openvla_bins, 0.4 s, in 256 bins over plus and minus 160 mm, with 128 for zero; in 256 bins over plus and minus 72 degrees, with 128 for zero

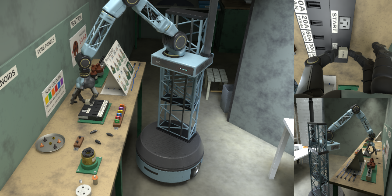R -385 14 1779, -2 86 52, -100 -7 7, 26, tips 0 -25 175, 30 95 177, 0 24 178, -30 95 177. Camera 1003, 2 -86 -52

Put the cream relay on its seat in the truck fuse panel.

126 112 118 128 128 128 71 128 122 128 128 141 121 128 136 128 128 141 121
